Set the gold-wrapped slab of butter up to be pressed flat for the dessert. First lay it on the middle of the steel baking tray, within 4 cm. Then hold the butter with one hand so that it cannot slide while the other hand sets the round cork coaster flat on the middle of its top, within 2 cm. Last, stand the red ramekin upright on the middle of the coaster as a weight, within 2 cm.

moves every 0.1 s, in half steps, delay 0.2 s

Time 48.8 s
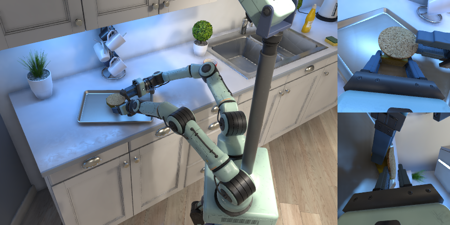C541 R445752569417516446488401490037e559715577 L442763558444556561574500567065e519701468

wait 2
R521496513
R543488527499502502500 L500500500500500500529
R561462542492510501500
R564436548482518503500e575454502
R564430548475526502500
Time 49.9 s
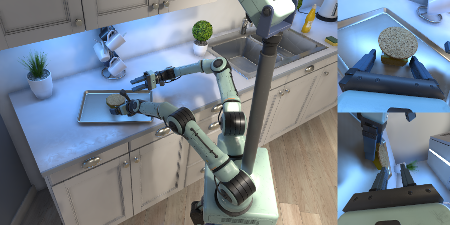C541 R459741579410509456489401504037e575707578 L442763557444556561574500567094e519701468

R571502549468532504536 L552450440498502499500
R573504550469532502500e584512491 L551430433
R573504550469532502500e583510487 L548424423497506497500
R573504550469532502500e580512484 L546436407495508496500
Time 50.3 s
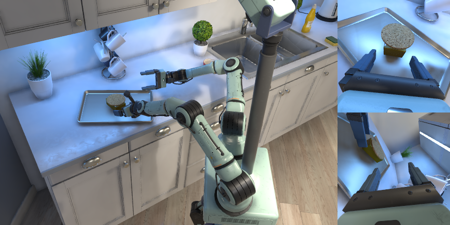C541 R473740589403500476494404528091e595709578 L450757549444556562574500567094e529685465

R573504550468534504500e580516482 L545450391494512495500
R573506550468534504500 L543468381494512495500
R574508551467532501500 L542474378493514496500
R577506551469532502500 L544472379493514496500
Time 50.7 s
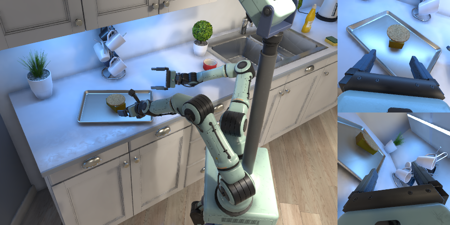C541 R485740597400496494501410545094e606710575 L458747535448558563577500564094e532672452

R577506551467532501500 L541472382494514495500
R574508549469532502500 L536476391494512495500
R573506547469532502500 L532480406495512496500
R574508549469532502500 L526482427496508499500
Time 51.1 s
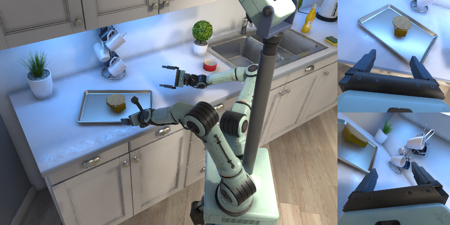C541 R498742606401496515512421560094e618712571 L465742514454562564582500558094e532664429

R576508550469532502500 L519486445496508499500
R577508551469532502500 L512490468
R577510551469532502500
R579510550467534501500
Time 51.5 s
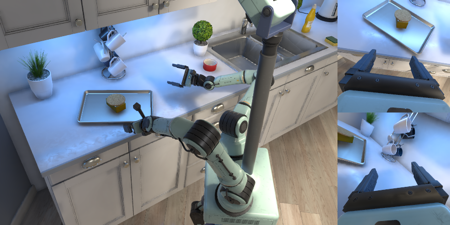C541 R513743615407500537528436571094e629711563 L470738499459564565585500553094e530664405

R579510550467534501500
R579510550467534501500
R577510548469532502500
R580510548469532502500
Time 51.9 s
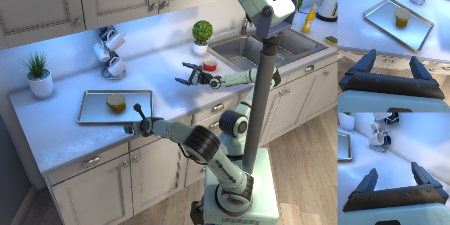C541 R527745624416509554543450575094e632703558 L471738498460564565585500552094e530664404

R580512548469534502500
R581512547467534501500
R580512545467534501500
R581510547467532501500
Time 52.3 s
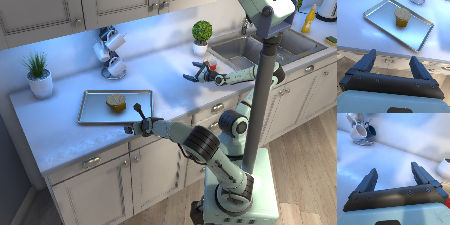C541 R539747632426518565557464574094e632697554 L471738498460564565585500552094e530664404

R581510547469532502500
R581512544469532502500e471454485
R581512544469534502500e460448489
R580512543467534501500e450448494
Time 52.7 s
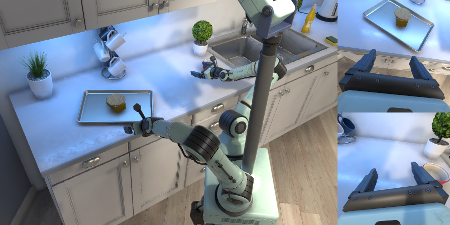C541 R553749640440531574571478567094e630689550 L471738498460564565585500552094e530664404

R580512543467534501500e453460499
R578512541469532499500e459470501
R578512538470530501500e468480504
R564508530476526500500e480490504
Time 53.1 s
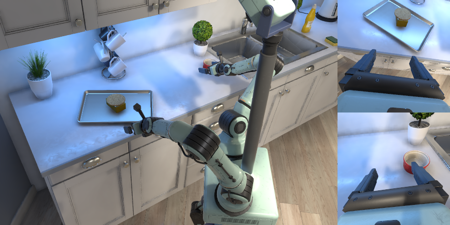C541 R567751647455545577583491554094e622681549 L470738497460565565585500552094e530664404

R547506522483520501500e488496505
R525504514489512501500e492498503
R515502507
hold
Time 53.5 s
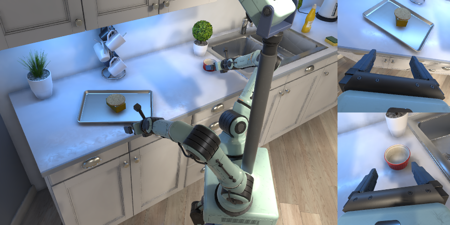C541 R579752653467557575591499541094e619678549 L471738498460564565585500552094e530664404

hold
hold
hold
hold
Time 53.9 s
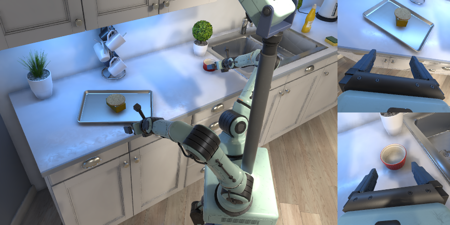C541 R581753654469559575592500539094e618678550 L471738498460564565585500552094e530664404

R497520516500502500500
R491538532
R484550549
R480548554
R480534554
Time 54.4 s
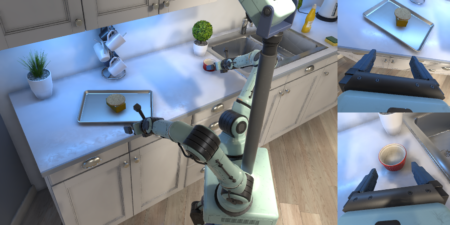C541 R580757657469559575593500538094e617680552 L471738497460564565585500552094e530664404

R481520550
R483510544
R485506535
R490504523
